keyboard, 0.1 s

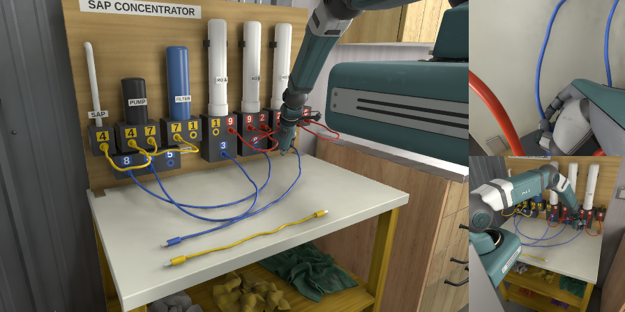R 204 335 1115, 28 53 80, -53 78 -33, 0, tips 19 35 106, 19 51 108, 7 44 65. Camera 404, 0 32 95, 100 -1 0

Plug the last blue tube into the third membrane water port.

> thumb -1 -2 1 index -1 2 1
